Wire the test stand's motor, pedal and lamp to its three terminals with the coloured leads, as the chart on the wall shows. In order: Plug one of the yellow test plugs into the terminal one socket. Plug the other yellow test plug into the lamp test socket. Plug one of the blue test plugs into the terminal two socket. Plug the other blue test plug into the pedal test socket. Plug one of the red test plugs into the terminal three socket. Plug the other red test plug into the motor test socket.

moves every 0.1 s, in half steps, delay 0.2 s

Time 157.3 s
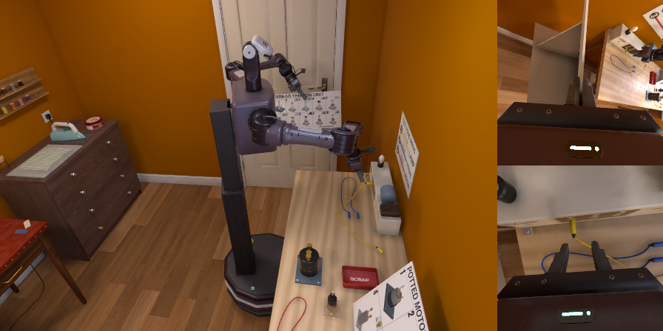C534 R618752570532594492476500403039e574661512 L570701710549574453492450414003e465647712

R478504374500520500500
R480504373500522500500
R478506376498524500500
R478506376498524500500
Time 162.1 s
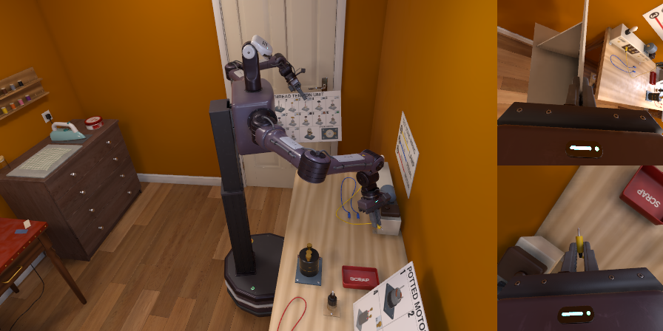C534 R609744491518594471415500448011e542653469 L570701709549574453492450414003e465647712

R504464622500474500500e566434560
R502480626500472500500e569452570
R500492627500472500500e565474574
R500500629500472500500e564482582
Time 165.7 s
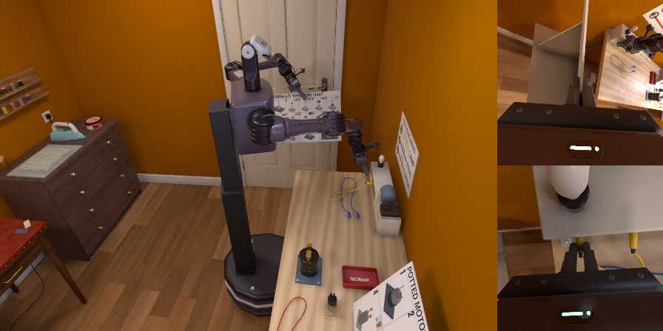C534 R633764595533594492478499402011e575661546 L569701710549574453492450414003e465647712

hold
hold
hold
hold
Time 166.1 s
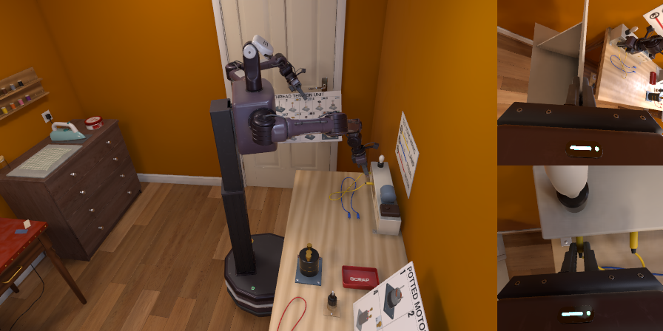C534 R633764595534594492478500402011e576660545 L570701709549574453492450414003e465647712

R494498499500500500515
hold
hold
hold
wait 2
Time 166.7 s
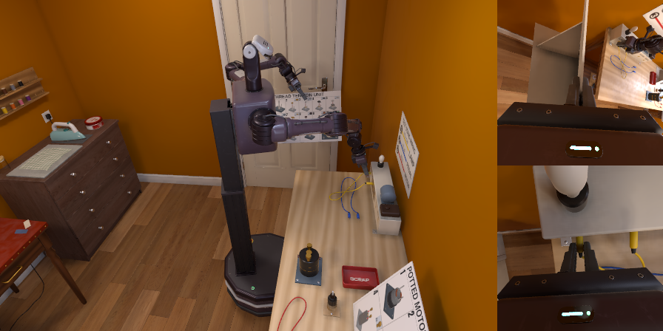C534 R633764595534594492478500402019e576660545 L570701709549574453492450414003e465647712

R492490499
R480478500
R464460497500504500500
R443444491500510500500e506458479
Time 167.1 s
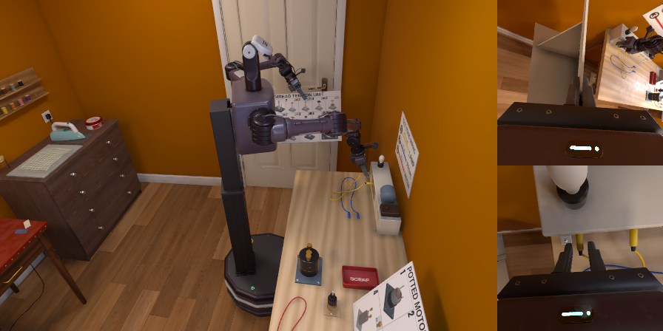C534 R632763595534594492478500402026e576659545 L570701710549574453492450414003e465647712

R441448467500526500500
R453474432500546502500
R465498409502560502500
R472508400502564502500
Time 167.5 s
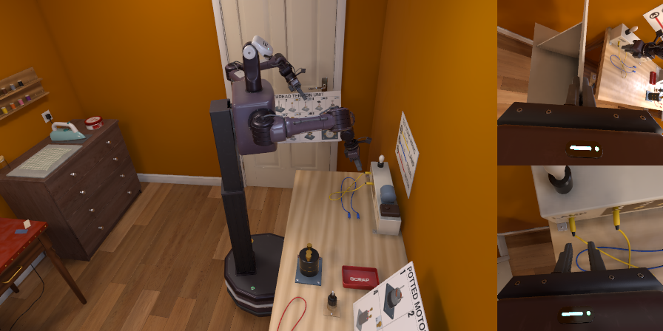C534 R622753592534594489468500405026e577652539 L570701710548574453492450414003e465648712

R472510400500564502500e500502460
R471510402500564502500e499492466
R471508404500564502500e499490464
R471508402500562502500e494492460 Le504498504
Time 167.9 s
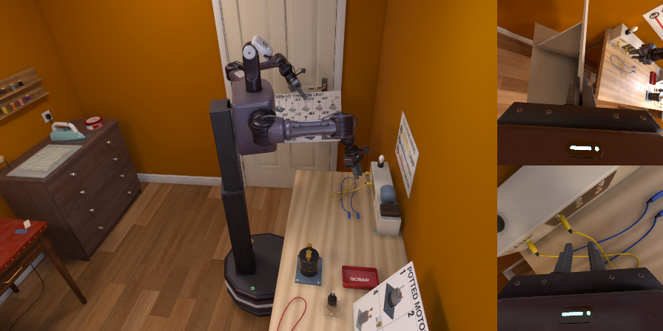C534 R615754569523594475425501434026e577652525 L570701709549574453492450414003e465647712

R471508404500562500500e493500450
R471510404500564500500e489506447
R474510412502560502500e488494455
R476508420502552502500e488492459
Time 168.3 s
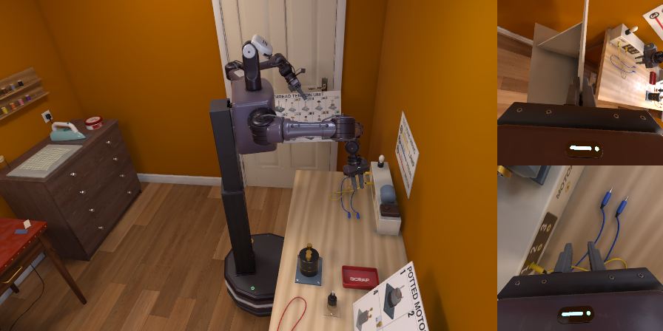C534 R609756549508594468403501477026e575651513 L570701710549574453492450414003e465647712

R480504438500542500500 Le504498504
R484504455500530500500
R490502475500516502500
R497498490500506500500
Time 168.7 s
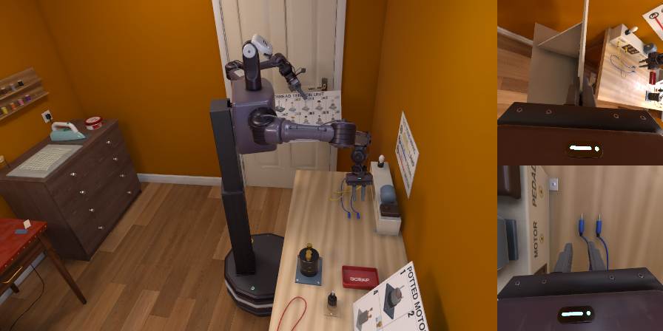C534 R605758534497595468401500512026e573651506 L570701709549574453492450414003e465646712

hold
R498498498500500500500
hold
R497506494
